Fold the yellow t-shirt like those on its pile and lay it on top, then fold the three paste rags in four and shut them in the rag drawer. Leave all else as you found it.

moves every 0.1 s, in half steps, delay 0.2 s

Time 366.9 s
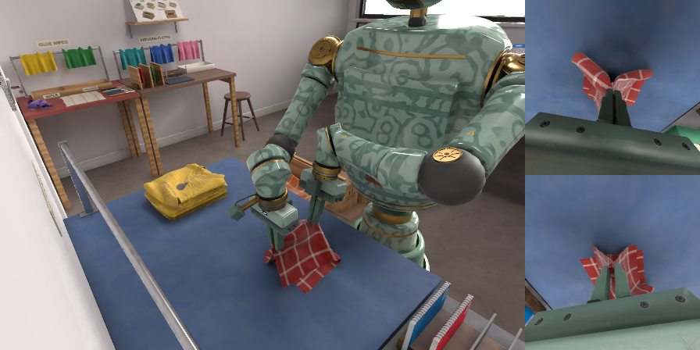C530 R505631395506600506435500576010e507600460 L529632416481597485565501424002e572566361

R500462500 L502462501502500494500
R500462500 L500462500502500494500
R500460500497498500500 L500462500504500495500
R500460500 L502462501504500495500
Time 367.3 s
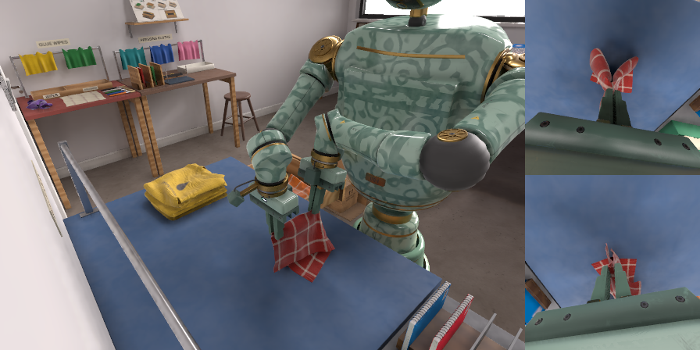C530 R505623395505600505435500576010e501594459 L529623416484598487564500424002e571559360

R501472498 L502474501
R500488500
L500498500
hold
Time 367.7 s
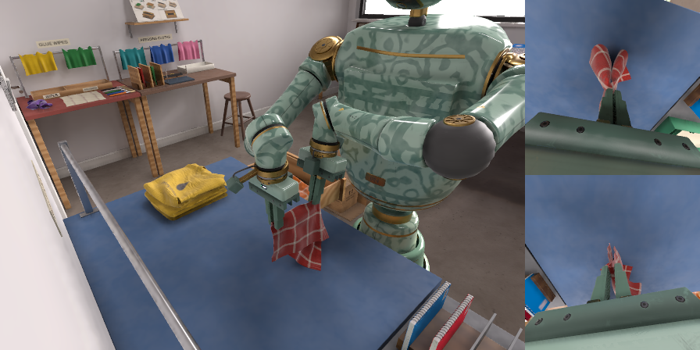C530 R505617395505600504435500576010e497590459 L529618416486598489565500424002e571555359

hold
hold
hold
hold
